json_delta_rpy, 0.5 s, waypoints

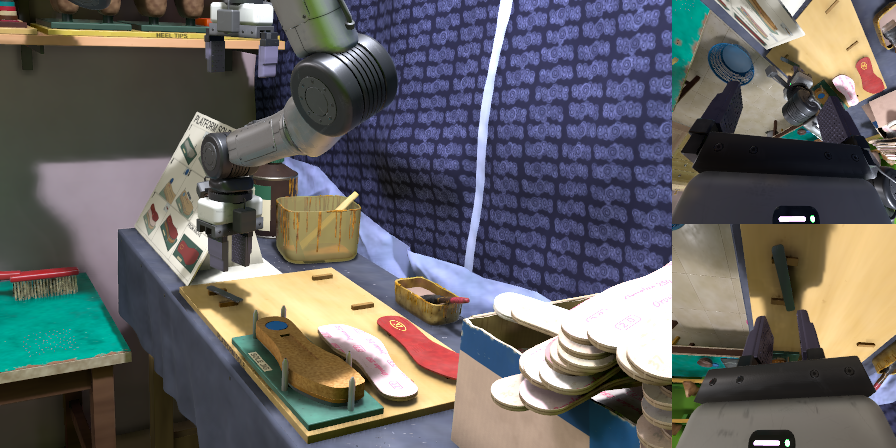R 259 -131 90, 0 0 -100, 95 -30 0, 32. L 374 -67 388, 0 0 -100, 0 -100 0, 94. Camera -696 -827 493, 85 45 -27, 48 -88 5

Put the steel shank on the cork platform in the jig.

{"right": {"position": {"x": 12.8, "y": 20.9, "z": -20.0}, "rotation": {"roll": 0.0, "pitch": 0.0, "yaw": 2.5}}, "left": {"position": {"x": 0.0, "y": 0.0, "z": -0.2}}}
